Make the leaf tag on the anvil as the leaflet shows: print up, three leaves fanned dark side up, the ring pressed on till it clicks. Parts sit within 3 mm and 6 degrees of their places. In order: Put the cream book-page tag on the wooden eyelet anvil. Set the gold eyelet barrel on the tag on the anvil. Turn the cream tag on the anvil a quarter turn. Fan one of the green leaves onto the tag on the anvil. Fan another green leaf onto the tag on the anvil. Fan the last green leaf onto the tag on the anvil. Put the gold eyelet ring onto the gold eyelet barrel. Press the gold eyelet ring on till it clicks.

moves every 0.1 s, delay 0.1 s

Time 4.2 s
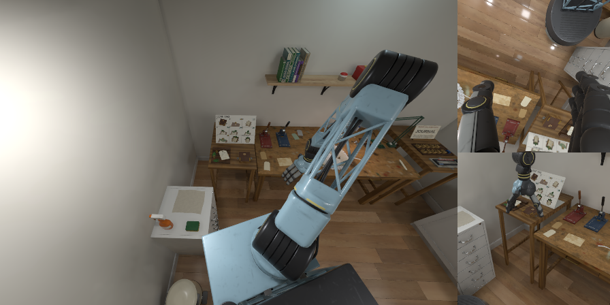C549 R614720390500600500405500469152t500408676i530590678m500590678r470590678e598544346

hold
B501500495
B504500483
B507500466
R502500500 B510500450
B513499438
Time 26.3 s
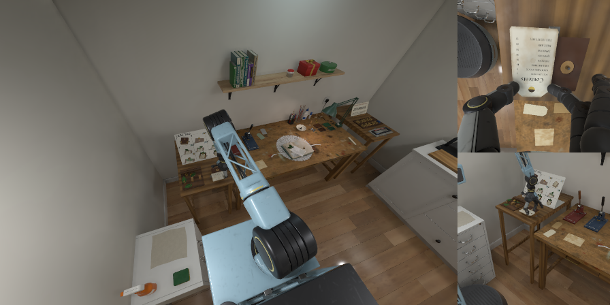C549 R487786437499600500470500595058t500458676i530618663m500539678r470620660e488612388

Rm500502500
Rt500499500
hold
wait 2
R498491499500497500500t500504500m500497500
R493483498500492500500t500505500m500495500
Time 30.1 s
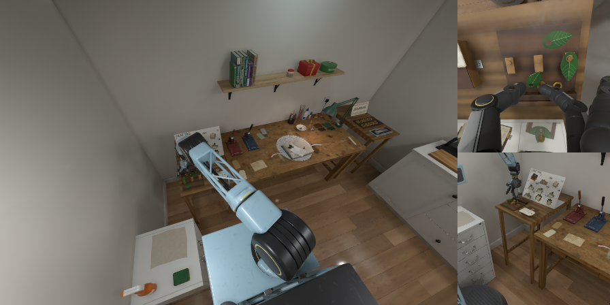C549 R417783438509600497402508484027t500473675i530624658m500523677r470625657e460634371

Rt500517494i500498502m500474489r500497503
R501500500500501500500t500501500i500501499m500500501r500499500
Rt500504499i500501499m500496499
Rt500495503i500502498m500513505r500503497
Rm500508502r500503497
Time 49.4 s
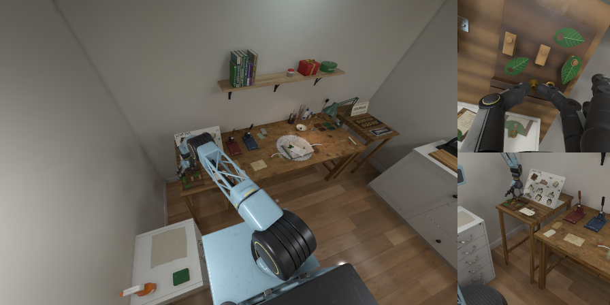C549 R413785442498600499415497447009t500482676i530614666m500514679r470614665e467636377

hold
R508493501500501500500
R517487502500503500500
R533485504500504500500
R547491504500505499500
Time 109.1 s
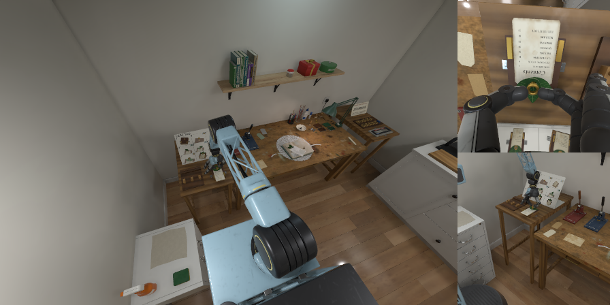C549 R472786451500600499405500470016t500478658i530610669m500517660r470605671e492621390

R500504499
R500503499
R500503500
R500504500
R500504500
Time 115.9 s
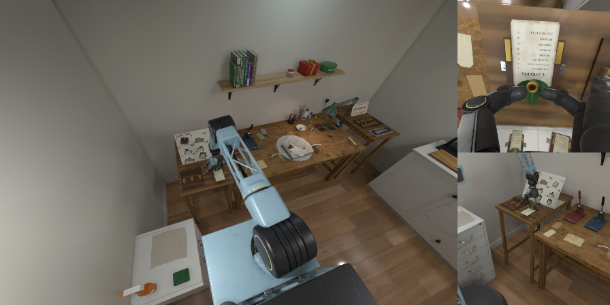C549 R471786450500600499405500470023t500475658i530618663m500522660r470624657e492620390

Rt500505500m500495500
Rm500495500
Rt500504500m500495500
Rt500503500m500495500
Rt500503500m500495500
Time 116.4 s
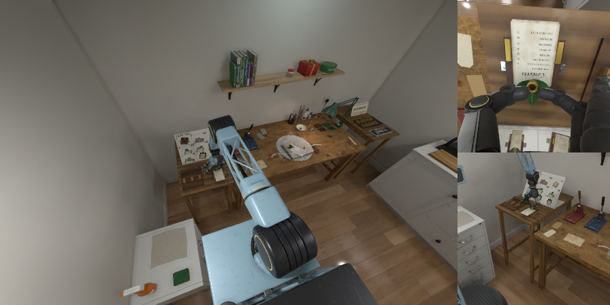C549 R471786450500600499405500470012t500480658i530619662m500516660r470624657e492621390

Rt500504500m500495500
Rt500504500m500495500
Rt500504500m500495500
Rt500505499m500496500
Rt500505499m500497500
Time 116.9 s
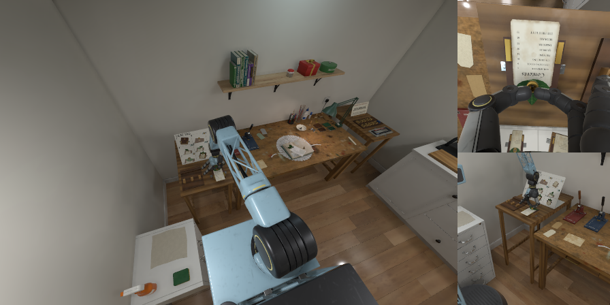C549 R471786450500600499405500470000t500485659i530619662m500509660r470624657e492621390

R500502500t500505500
R500505500t500501499m500497499
R500507500t500501499i500502498m500495498r500497503e496506498
R500508500t500501498i500501500r500495504
R500508500t500504497i500500499m500493496r500495504
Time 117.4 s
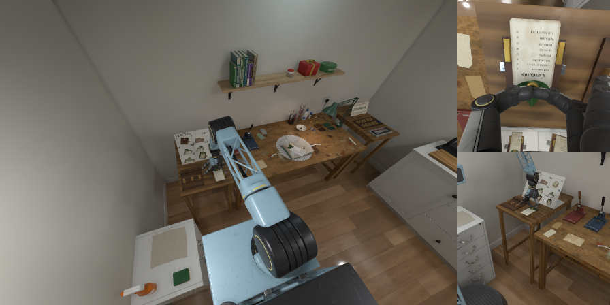C549 R471788450500600499405500470000t500488658i530618663m500507660r470623659e490622390

R501511500t500513492i500500499m500480486r500495504
R501513500t500520487i500494504m500469476r500492506
R501514499t500522485i500492506m500466472r500492506
R501515498t500521487i500492505m500467475r500492506
R501515497i500492505r500492505
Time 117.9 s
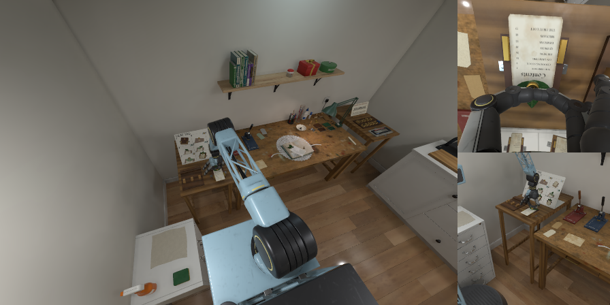C549 R471789451500600499405500470000t500490654i530612666m500506656r470613667e490624391

Ri500492505r500492505
Ri500492505r500493504
Ri500492504r500493504
Ri500491504
Ri500493503r500495502
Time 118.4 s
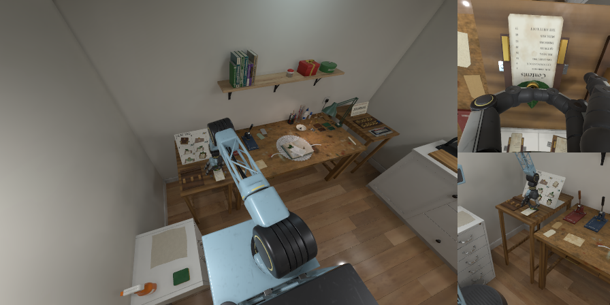C549 R471789452500600499405500470000t500490654i530601673m500506656r470603673e490624391

hold
Rr500497501
Rr500497501
R501508497t500515492i500505498m500474483r500503499
R502499498t500501499i500514492m500494496r500515491
R502494498t500488504i500522487m500514503r500519489
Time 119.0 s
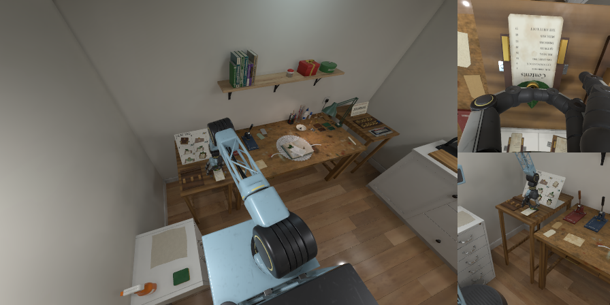C549 R471789451500600499405500470000t500489654i530597675m500505656r470599675e490623390

R502492499t500485504i500518489m500517503r500516490
R501493499i500513491r500514490
R500497500t500493501i500509493r500511491
Ri500507494m500503501
Ri500505496
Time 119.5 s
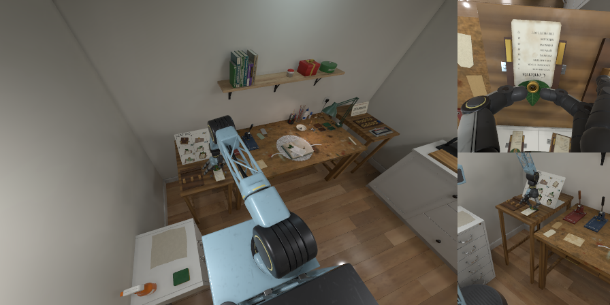C549 R472787450500600499405500470023t500475658i530621660m500522660r470623659e491621390

Rr500501499
hold
R500502500
R500504500
R500506500
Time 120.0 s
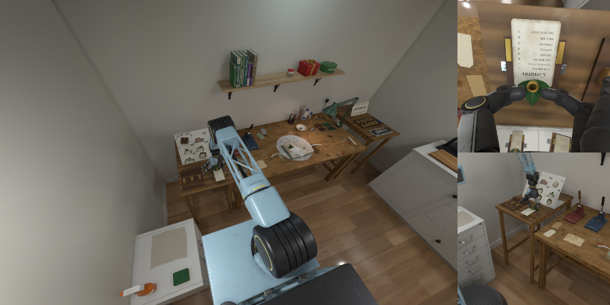C549 R472787450500600499405500470025t500475658i530625657m500522660r470624657e491621390

R500506500
hold
hold
hold
Rt500503500m500497500
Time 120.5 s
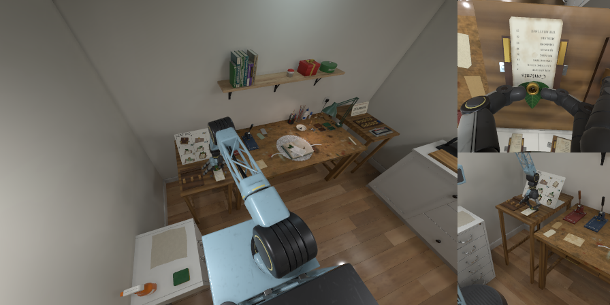C549 R472789450500600499405500470024t500475658i530625657m500522660r470624657e491623390

Rt500506500m500495500
Rm500495500
Rt500504500m500495500
Rt500498500m500495500
Rt500499499m500499499
Rt500502498i500496503m500496497r500497503
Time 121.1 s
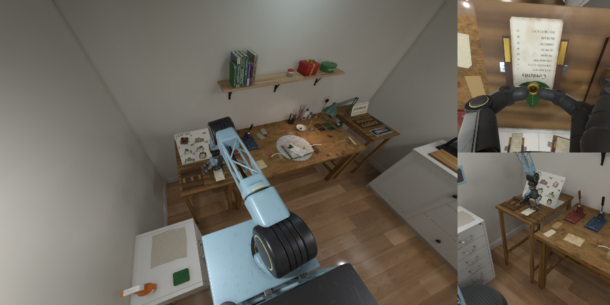C549 R472789450500600499405500470015t500478659i530625657m500517661r470624657e491623390

R501501500i500493506m500498498r500493506
R501500500i500493506m500497499r500493506
R500498500t500503499i500492506r500493506
R500497500i500492506r500493505
R500496500i500492506m500496498
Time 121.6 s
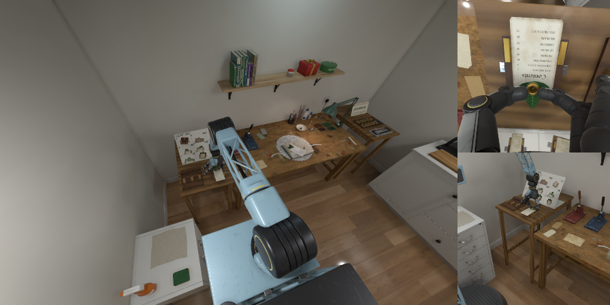C549 R472788450500600499405500470015t500478658i530616664m500517660r470617664e491622390

Ri500492505r500497502
R500498500m500495498r500496503
Ri500496502r500495503
Rt500503499i500498501r500497502
hold
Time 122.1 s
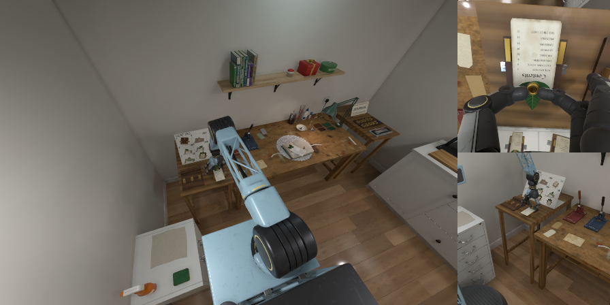C549 R472787450500600499405500470015t500478658i530606670m500517660r470608669e491622390

Rr500498501
hold
hold
R500502500
R500504500
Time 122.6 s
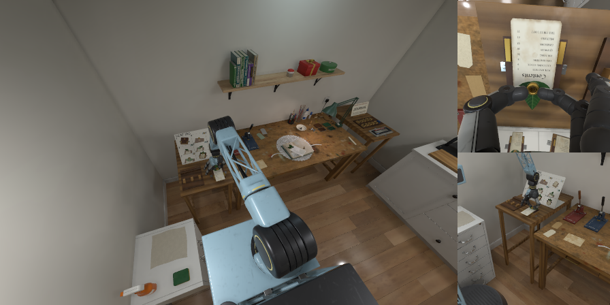C549 R472788450500600499405500470015t500478658i530606671m500517660r470606671e491622390

R500504500
R500502500
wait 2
Rt500502499m500497499
Rt500501500m500499500
Rt500499500m500501500
hold
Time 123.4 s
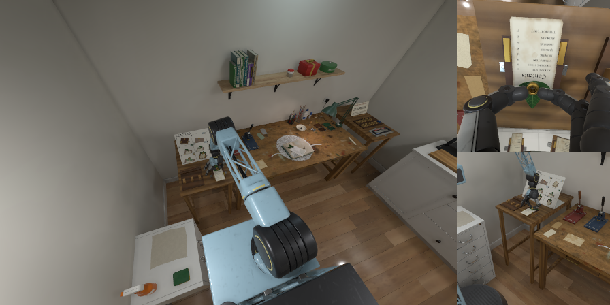C549 R472789450500600499405500470015t500478658i530606671m500517660r470606671e491623390

Rt500498500m500502500
Rt500498500m500502500
Rt500495500i500502499m500505500r500502499
Rt500493500i500510493m500508500r500510493
Ri500513491m500508500r500514490
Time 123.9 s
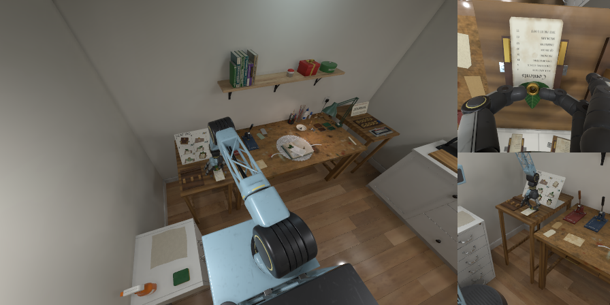C549 R472789450500600499405500470025t500474658i530608669m500522660r470609669e491623390

Rt500497500i500512491r500513490
Ri500509494r500509493
Ri500506495r500506495
Ri500504497
hold
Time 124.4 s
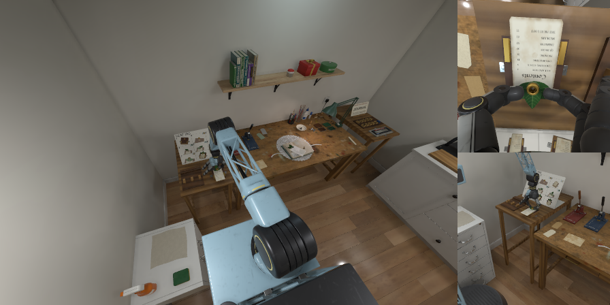C549 R472789450500600499405500470034t500470658i530621660m500527660r470624658e491623390

R500497500i500504496
R500488500i500503497
R500476500i500503497
R500464499i500504496
R501458499
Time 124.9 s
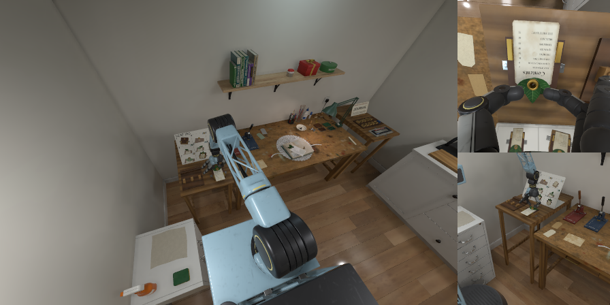C549 R472781450500600499405500470034t500470658i530622660m500527660r470624657e492615390

R500458500
R500465500i500503497
R500473500e497478494
R500483500e497486495
R500492500
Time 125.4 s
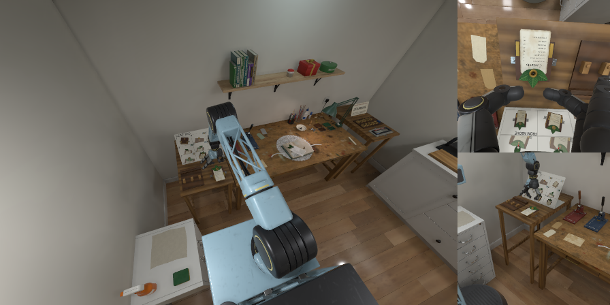C549 R471764450500600499405500469034t500470658i530621660m500527660r470624657e491601387

Ri500503497
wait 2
Ri500503497
hold
Ri500503497
Ri500503497
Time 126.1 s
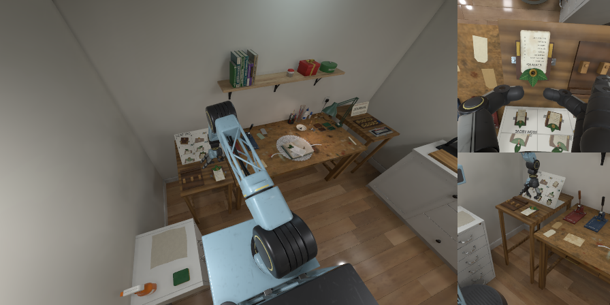C549 R472764450500600499405500470034t500470658i530617663m500527660r470624657e492600387

Ri500503497
Ri500503497
Ri500503497
Ri500504496
hold
Ri500506495
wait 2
Ri500505496
Ri500505496
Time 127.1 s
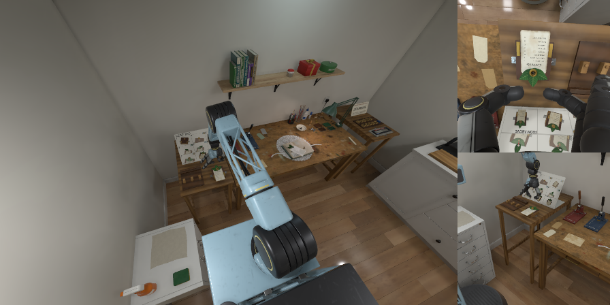C549 R472764450500600499405500470034t500470658i530618663m500527660r470624657e492600387

Ri500505496
Ri500504496
Ri500503497
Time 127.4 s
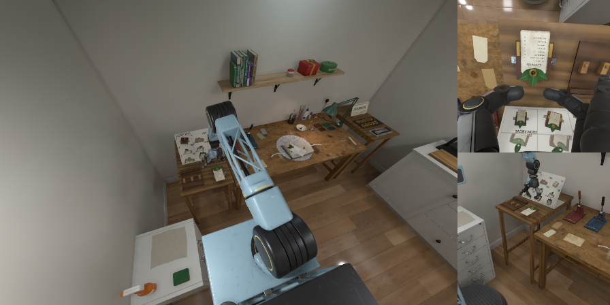C549 R472764450500600499405500470034t500470658i530622660m500527660r470624657e492600387

done
